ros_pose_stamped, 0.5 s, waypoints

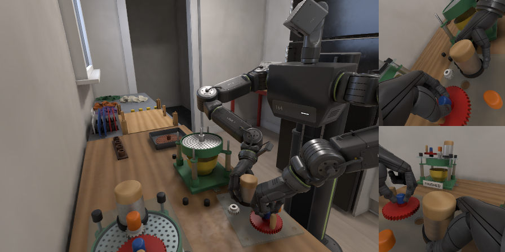R 494 118 40, 16 61 -78, 98 -16 8, 52, tips 13 7 105, 20 70 105, 6 75 105, -8 34 50, -18 33 45. L 530 221 71, 0 -1 -100, -68 74 0, 10, tips 13 -28 104, 21 -49 106, 5 -52 104, -8 -34 51, -17 -33 47. Base. Camera 917 503 480, -48 -81 -34, -85 52 -5
right_pose: {position: {x: 0.4936, y: 0.1183, z: 0.0402}, orientation: {x: -0.711, y: -0.620, z: -0.275, w: 0.186}}
right_gripper: {position: 0.0525}
right_thumb: {thumb_x: 0.0135, thumb_y: 0.0073, thumb_z: 0.1046}
right_index: {index_x: 0.0199, index_y: 0.0696, index_z: 0.1053}
right_middle: {middle_x: 0.0055, middle_y: 0.0751, middle_z: 0.1053}
right_ring: {ring_x: -0.0085, ring_y: 0.0338, ring_z: 0.0501}
right_little: {little_x: -0.0178, little_y: 0.0331, little_z: 0.0454}
left_pose: {position: {x: 0.5298, y: 0.2212, z: 0.0709}, orientation: {x: 0.364, y: -0.932, z: 0.003, w: 0.001}}
left_gripper: {position: 0.0103}
left_thumb: {thumb_x: 0.0126, thumb_y: -0.0277, thumb_z: 0.1037}
left_index: {index_x: 0.0205, index_y: -0.0490, index_z: 0.1058}
left_middle: {middle_x: 0.0047, middle_y: -0.0521, middle_z: 0.1045}
left_ring: {ring_x: -0.0081, ring_y: -0.0339, ring_z: 0.0512}
left_little: {little_x: -0.0172, little_y: -0.0328, little_z: 0.0466}
base: {forward: 0.0000, left: 0.0000, turn_left: 0.000}

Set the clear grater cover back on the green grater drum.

right_pose: {position: {x: 0.4914, y: 0.1057, z: 0.1405}, orientation: {x: -0.710, y: -0.621, z: -0.276, w: 0.185}}
right_gripper: {position: 0.0378}
right_thumb: {thumb_x: 0.0144, thumb_y: 0.0311, thumb_z: 0.1013}
right_index: {index_x: 0.0188, index_y: 0.0584, index_z: 0.1036}
right_middle: {middle_x: 0.0055, middle_y: 0.0612, middle_z: 0.1033}
right_ring: {ring_x: -0.0084, ring_y: 0.0348, ring_z: 0.0474}
right_little: {little_x: -0.0178, little_y: 0.0341, little_z: 0.0438}
left_pose: {position: {x: 0.5270, y: 0.2082, z: 0.1721}, orientation: {x: 0.363, y: -0.932, z: 0.002, w: 0.001}}
left_gripper: {position: 0.0000}
left_thumb: {thumb_x: 0.0147, thumb_y: -0.0478, thumb_z: 0.0958}
left_index: {index_x: 0.0174, index_y: -0.0349, index_z: 0.0997}
left_middle: {middle_x: 0.0047, middle_y: -0.0430, middle_z: 0.1005}
left_ring: {ring_x: -0.0080, ring_y: -0.0349, ring_z: 0.0479}
left_little: {little_x: -0.0175, little_y: -0.0339, little_z: 0.0433}
base: {forward: 0.0002, left: -0.0001, turn_left: 0.000}
